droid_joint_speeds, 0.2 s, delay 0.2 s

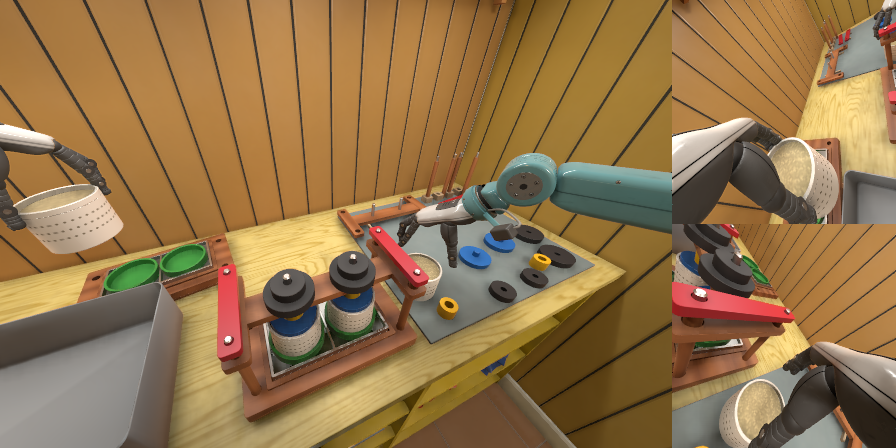R joints 123 66 -112 109 99 -49 -2, 526 -261 136, 0 0 -100, 73 68 0, 96, tips 15 -12 123, 21 101 126, 4 107 125. L joints 143 66 -108 92 107 -73 0, 539 358 303, 0 1 -100, -90 44 0, 87, tips 15 4 125, 21 -99 126, 4 -98 126. Torso joints 226. Base. Head -8 36. Camera 190 -12 475, 80 -11 -59, -14 -99 0

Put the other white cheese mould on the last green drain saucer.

[-0.02, -0.01, 0.01, -0.02, 0.04, 0.00, -0.06, 0.00, 0.000, 0.000, 0.000, 0.000, 0.000, 0.000, 0.000, 0.000, 0.000, 0.00, 0.00, 0.00, 0.00, 0.00, 0.00, 0.00, 0.25, 0.000, 0.000, 0.000, 0.000, 0.000, 0.000, 0.000, 0.000, 0.000, 0.000, 0.000, 0.000, 0.00, 0.00, 0.00]
